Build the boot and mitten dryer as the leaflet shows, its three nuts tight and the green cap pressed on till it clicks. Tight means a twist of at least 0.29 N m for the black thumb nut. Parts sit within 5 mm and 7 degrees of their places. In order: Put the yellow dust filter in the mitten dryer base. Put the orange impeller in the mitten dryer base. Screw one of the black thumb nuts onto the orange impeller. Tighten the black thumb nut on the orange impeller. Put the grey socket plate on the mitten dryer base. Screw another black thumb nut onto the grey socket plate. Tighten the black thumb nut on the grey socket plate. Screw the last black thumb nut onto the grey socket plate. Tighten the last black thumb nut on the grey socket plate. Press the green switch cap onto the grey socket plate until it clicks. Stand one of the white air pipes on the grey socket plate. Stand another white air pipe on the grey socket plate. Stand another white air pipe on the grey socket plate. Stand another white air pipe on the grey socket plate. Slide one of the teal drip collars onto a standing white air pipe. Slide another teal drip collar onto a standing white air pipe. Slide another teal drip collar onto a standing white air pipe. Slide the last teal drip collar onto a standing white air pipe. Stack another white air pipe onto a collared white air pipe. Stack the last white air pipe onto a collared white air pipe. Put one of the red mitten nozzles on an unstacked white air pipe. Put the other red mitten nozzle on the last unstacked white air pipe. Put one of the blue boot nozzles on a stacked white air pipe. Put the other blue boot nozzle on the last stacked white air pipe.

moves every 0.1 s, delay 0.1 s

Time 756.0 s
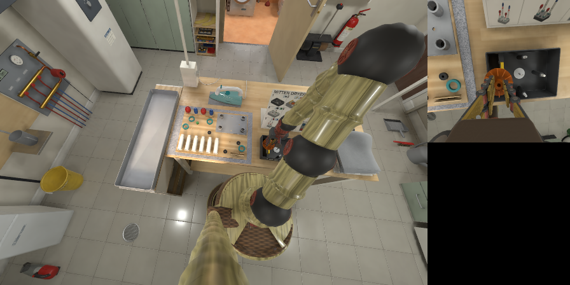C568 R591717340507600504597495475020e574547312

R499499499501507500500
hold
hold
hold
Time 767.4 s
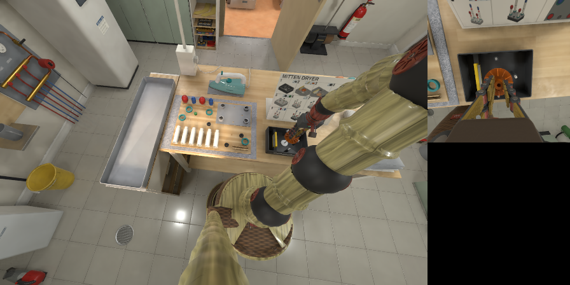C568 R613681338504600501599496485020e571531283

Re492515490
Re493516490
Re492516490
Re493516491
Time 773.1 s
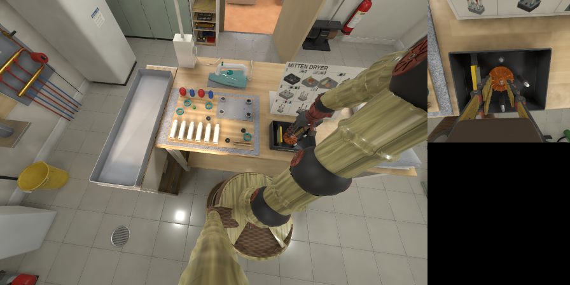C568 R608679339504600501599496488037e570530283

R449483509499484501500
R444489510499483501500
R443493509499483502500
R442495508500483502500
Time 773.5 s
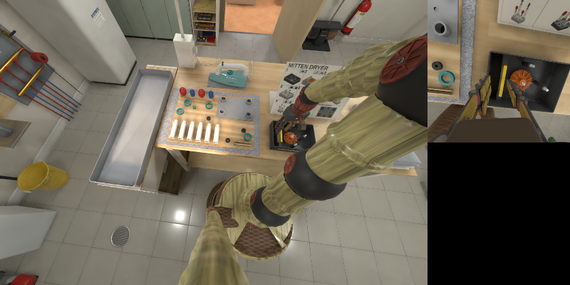C568 R589673343504600500599496509041e560526278

R442496509500483502500
R442498509500483502500
R443499509499483502500
R444502509500483503500
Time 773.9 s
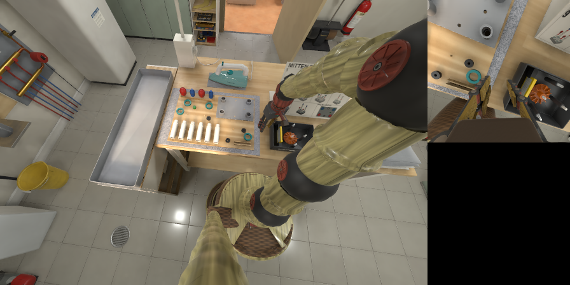C568 R563672347503600500594497535041e550525278

R446505509500484503500
R455511507500487503500
R465515506500491502500
R480519503
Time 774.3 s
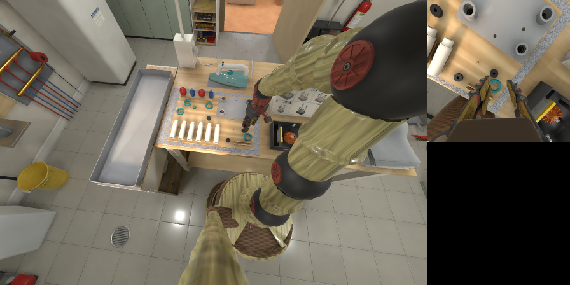C568 R545677351501600500586499551041e545527283

R492518501
R499512499
hold
hold
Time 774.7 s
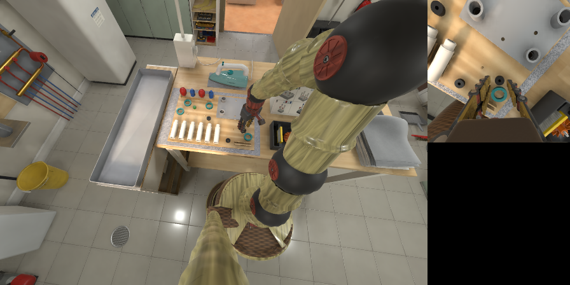C568 R543682351501600500585500552041e544529287

hold
hold
hold
hold
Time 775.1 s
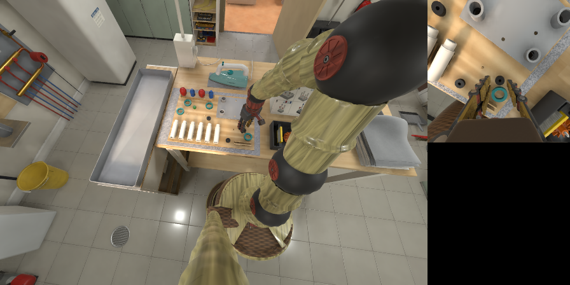C568 R542682351500600500585500552041e544529288

R503498500
hold
hold
R501499499500499500500
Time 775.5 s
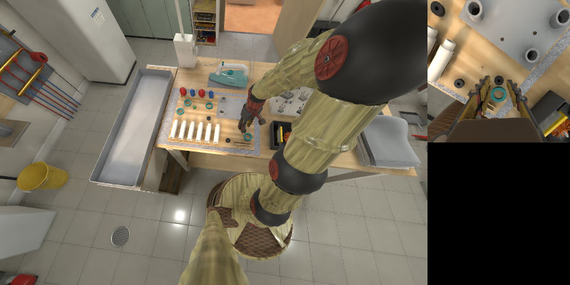C568 R543682351500600500585500552041e544529288

hold
hold
R501507499
R502516498
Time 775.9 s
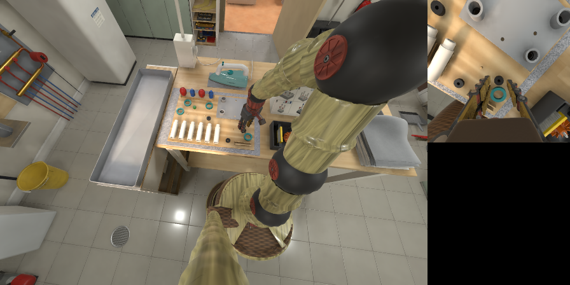C568 R543683351500600500585500553041e544529289

R502521498
R502518499
R501509499
R501502498
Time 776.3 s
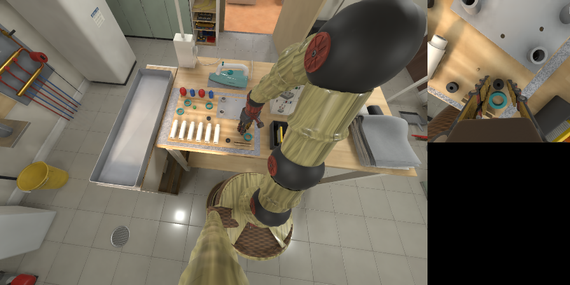C568 R543690351500600500585500553041e544532295

hold
R501499499500500500460
hold
hold
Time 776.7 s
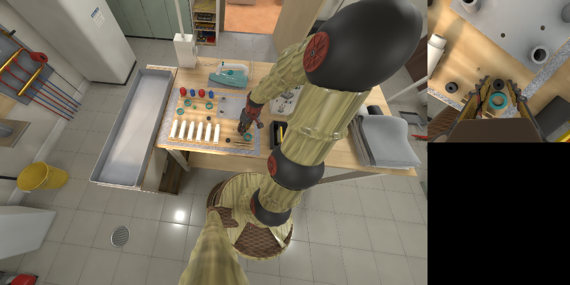C568 R543690351500600500585500553041e544532296

hold
hold
hold
hold
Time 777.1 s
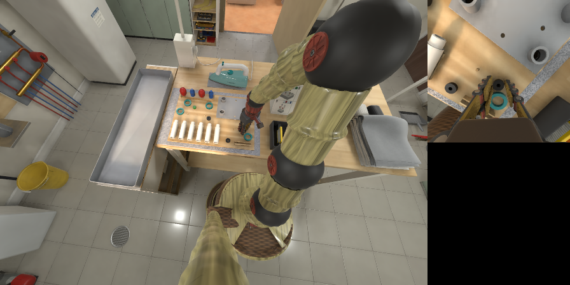C568 R543690351500600500585500553026e544532295

hold
hold
hold
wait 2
R501489499
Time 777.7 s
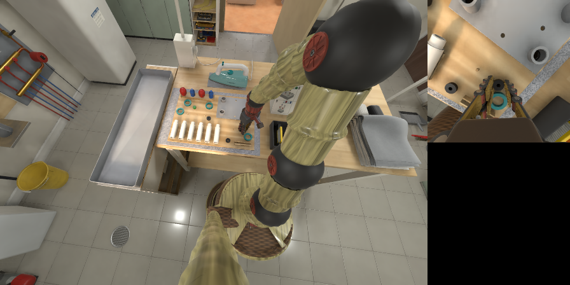C568 R543690351500600500585500553025e544532295

R503480498
R511474497501497500500
R522475495500492500500
R532479493500487500500
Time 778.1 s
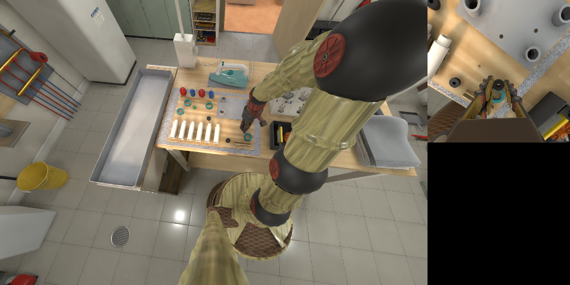C568 R546683350500600501583499555025e545529290

R538483493499483500500
R540487492500480500500
R541488492500480499500
R542490491500480499500
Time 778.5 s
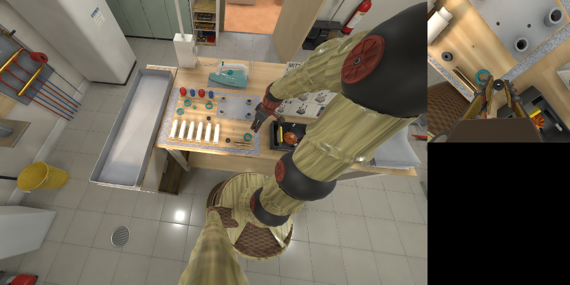C568 R562677347499600501565500576025e551526281

R542491491500480499500
R542493491499479499500
R542493492500479498500
R542493492500480498500
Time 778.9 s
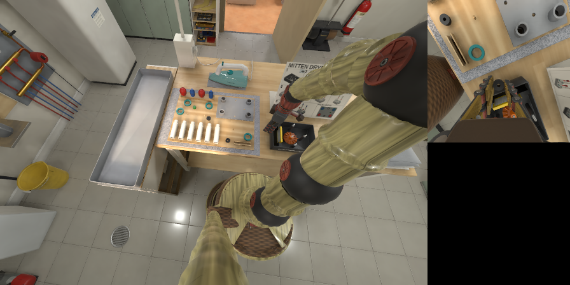C568 R579674344499600500541500591025e556526278

R542494492500480499500
R542495491499480499500
R543497491500479499500
R542498492500480499500
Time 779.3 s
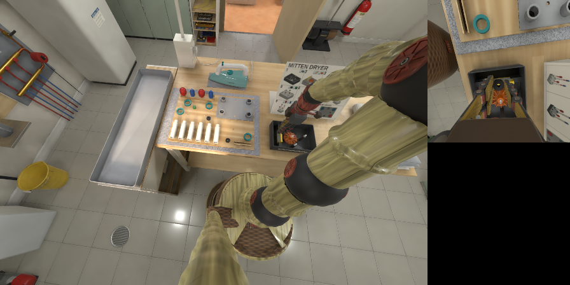C568 R595672341499600500514500599025e562526277

R540501492500481499500
R536504493500485498500
R530509493500489498500
R519513495500494499500
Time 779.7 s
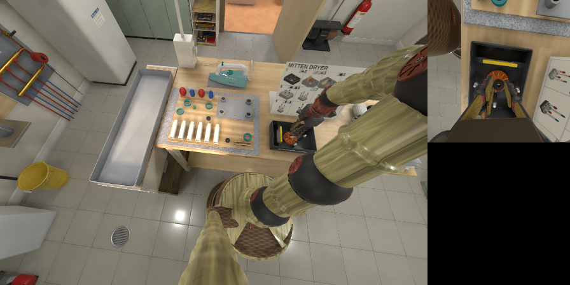C568 R610674339500600501493499600025e568528279

R509515498
R502510499
hold
R499498499500500499500
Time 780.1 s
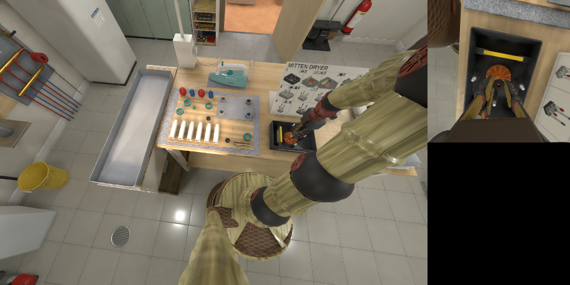C568 R612678338500600500491500600025e571530282

hold
hold
hold
hold
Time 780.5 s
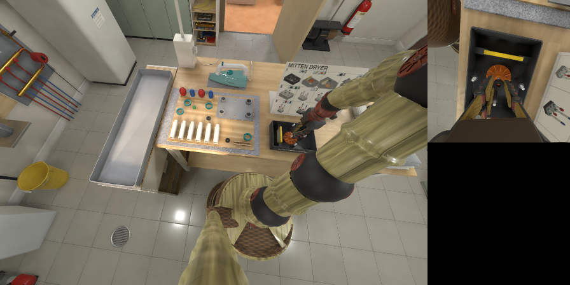C568 R613678338501600500491500600025e571530282

hold
R497498499
hold
hold
hold
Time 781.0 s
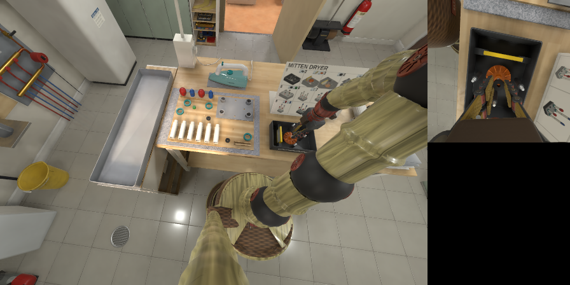C568 R612678338501600500491500600025e571530282

hold
R500504499
R500509499
R500512498
R499509499
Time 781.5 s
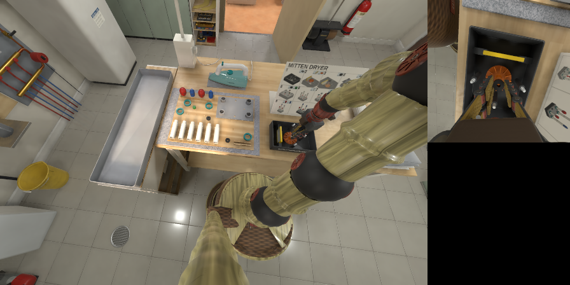C568 R612682338500600500491500600026e573531284

R499505499
hold
hold
R499505499500522500500
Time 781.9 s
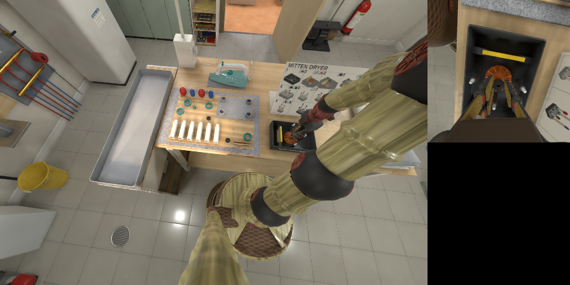C568 R613682339501600500491500600025e573531285

R499505499500545500500
R498505499500557500500
R498505499500558500500
R499505499501558500500
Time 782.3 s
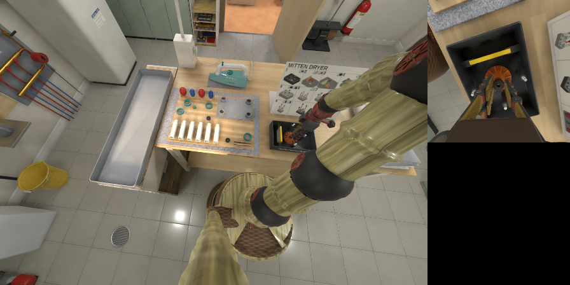C568 R612682339501600500555500583025e573532286

R500502498501559500500
R500499498501558500500
R500499498501558500500
R499498498501558500500
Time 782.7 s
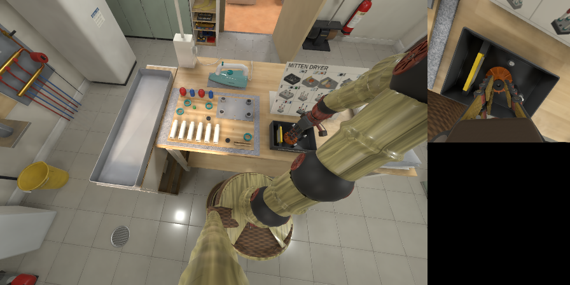C568 R612683338500600500598500517025e573532285

R499498498500558500500
R499498498500558500500
R499498499500558500500
R498498499500558500500
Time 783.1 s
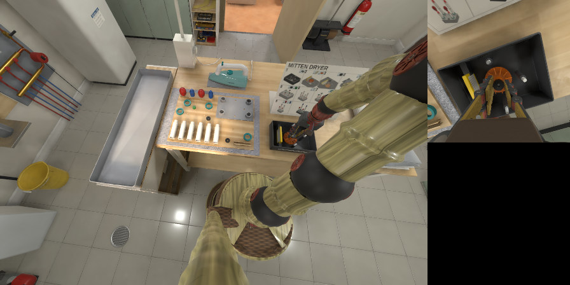C568 R612683338501600500586500449025e573532285

R498498499500558500500
R498498499501558500500
R498498499501558500500
R498498500500558500500
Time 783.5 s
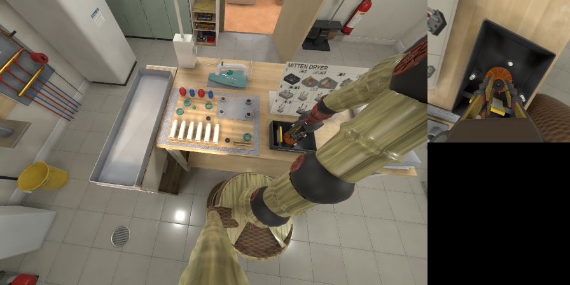C568 R612683338501600500523500403025e573532285

R498498500500557500500
R498498500501557500500
R499498500501558500500
R499498501501558500500
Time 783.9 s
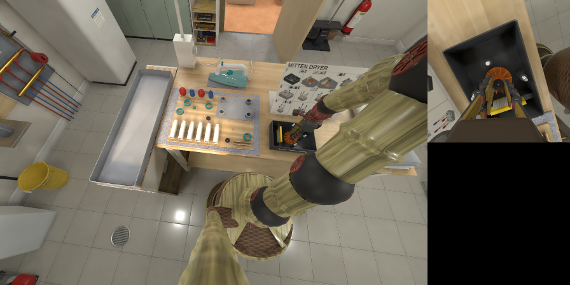C568 R612684338501600500446500416025e573532285

R499498501501558500500
R499498501501558500500
R499498501501558499500
R500498501501558499500
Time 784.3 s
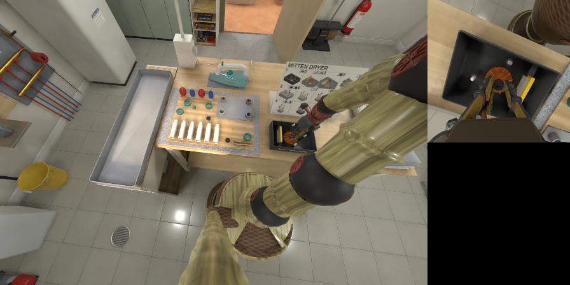C568 R612684338500600499402500480025e573532285

R500498501501554499500
R500498501501536499500
hold
hold
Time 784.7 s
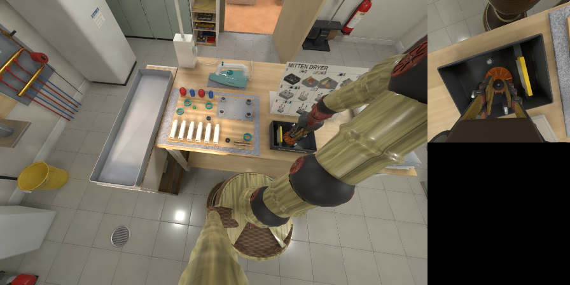C568 R612684338500600500409500541025e573532285

hold
R501498500501500499510
hold
hold
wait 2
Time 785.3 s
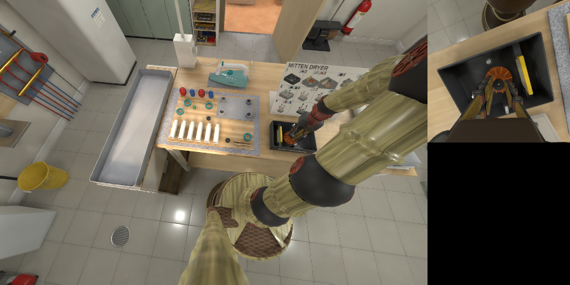C568 R612684338500600500409500541034e573532285

hold
R498498499500487500500
R498498500500465500500
R499498500500447500500
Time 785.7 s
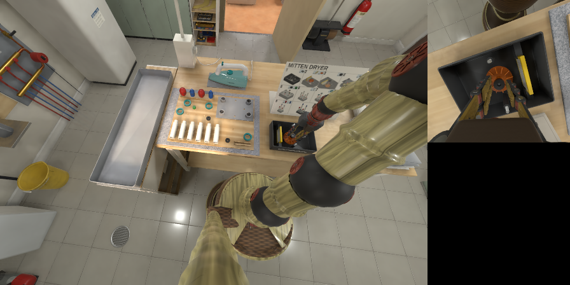C568 R612683338500600500405500530035e573532285

R499498499500441500500
R499498498500440500500
R499498499500440500500
R500498499500440499500
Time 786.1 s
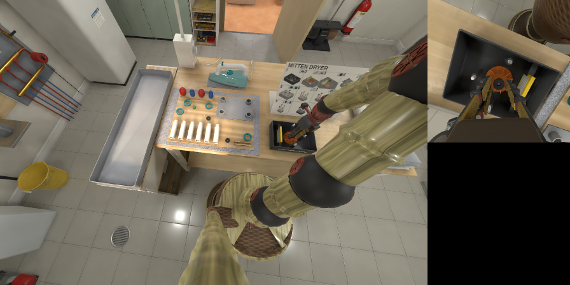C568 R612683338500600500408500461035e573532284

R499499499500440499500
R499499499500440500500
R499499499499440500500
R500498499499440500500
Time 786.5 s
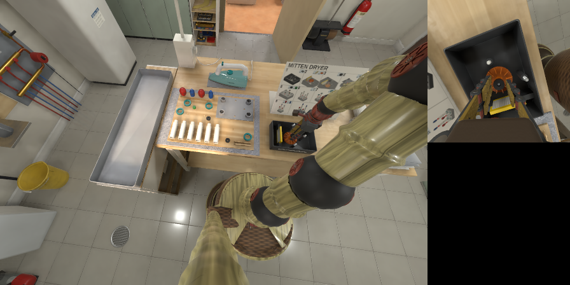C568 R612683338501600500467501406035e573532284

R499498499500440500500
R499498499500440500500
R499498499500440500500
R499498500500440500500
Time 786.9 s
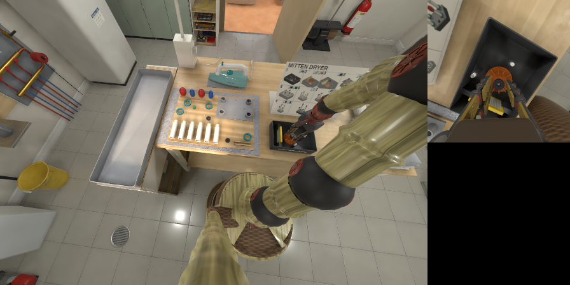C568 R612683338500600500548500412035e573533284

R499499500500440500500
R499499499500440500500
R499499499500440499500
R499498499500440499500
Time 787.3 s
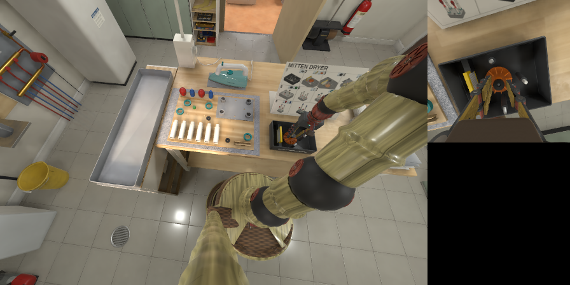C568 R612683338500600500599500487035e573533284

R499498499500439500500
R499498499500439500500
R500498499500440500500
R499498499500440500500
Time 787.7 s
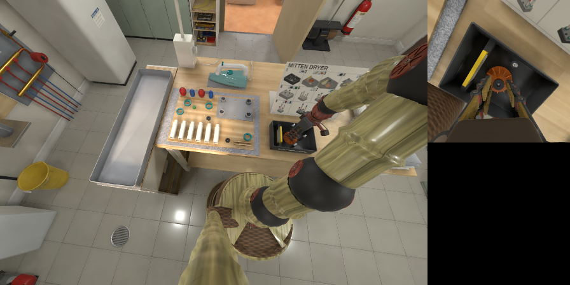C568 R612683338500600500582500557035e573533284

R499498499500440500500
R499499499500440500500e502499505
R499499499500440499500
R499499499500440499500
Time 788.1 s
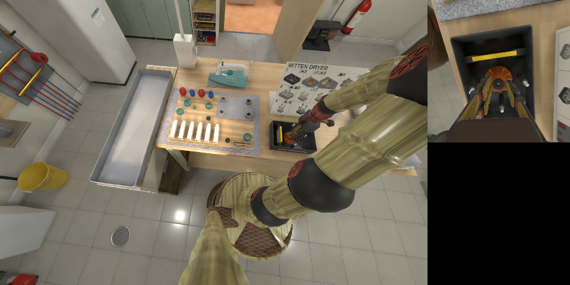C568 R612684338500600500503500600035e573533285

R499499499500440500500
R499497499500453500500
R499498499500475500500
hold
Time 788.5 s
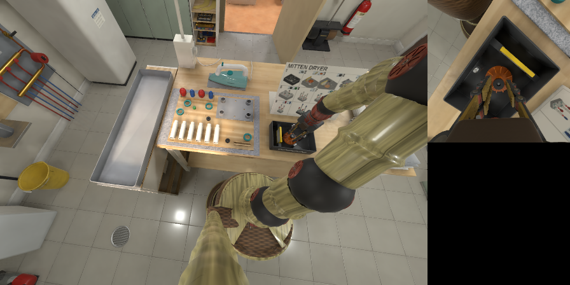C568 R612684338501600500436500577035e573533285

R499499499500499500500
R499498499500500500464
hold
hold
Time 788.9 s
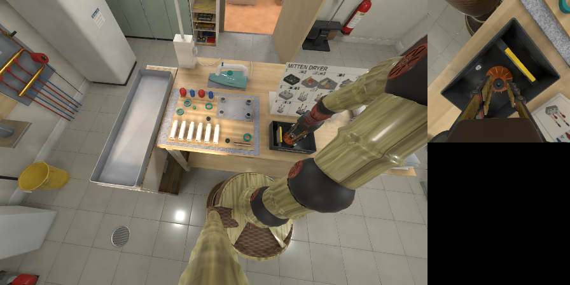C568 R612684338500600500434500575035e573533285

hold
hold
hold
hold
